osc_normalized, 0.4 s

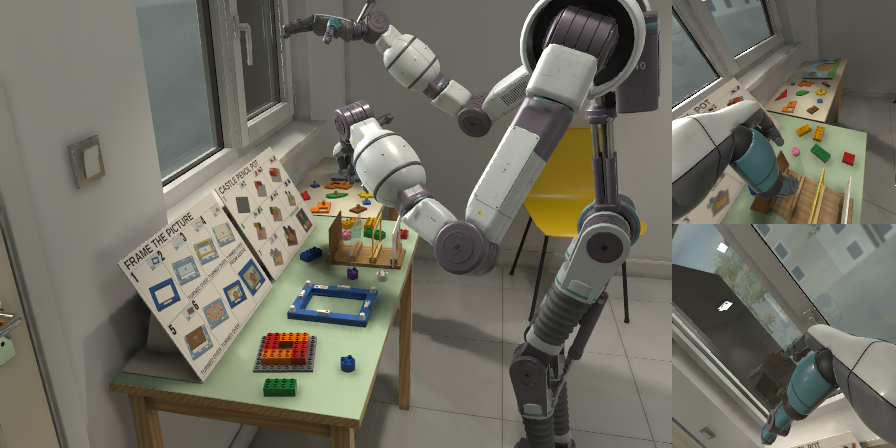R 822 -78 1348, 7 97 -21, 98 -3 19, 119, tips 21 -14 152, 30 130 154, 6 130 155. L 570 105 967, -15 -22 -96, -85 53 1, 38, tips 21 -18 153, 21 -98 155, 9 -54 93. Camera -133 1556 1510, 44 -81 -38, -89 -46 -3

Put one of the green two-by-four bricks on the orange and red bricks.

[0.000, -0.001, 0.000, 0.000, 0.000, 0.000, -1.00, 0.000, 0.000, 0.000, 0.000, 0.000, 0.000, 0.000, 0.000, 0.000, 0.079, -0.596, -0.117, -0.043, 0.014, -0.694, 0.36, 0.000, 0.000, 0.000, 0.000, 0.000, 0.000, 0.000, 0.000, 0.000]
